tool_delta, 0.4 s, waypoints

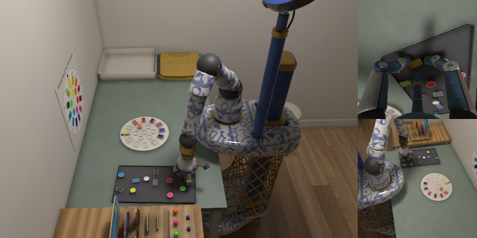R 36 1229 951, 0 100 0, -79 0 -62, 34, tips 0 -25 147, 22 12 147, -22 13 146. Base. Camera 1262, 0 67 74, 100 0 0

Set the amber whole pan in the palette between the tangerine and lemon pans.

R500500512500500501490t500505500i495497500m504498500
